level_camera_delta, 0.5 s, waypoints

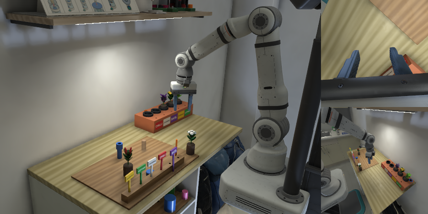R 117 486 1308, 0 100 1, -99 0 -13, 55. Base. Camera 665, 1 35 94, 100 -3 0

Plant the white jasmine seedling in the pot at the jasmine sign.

R538531379499500500500
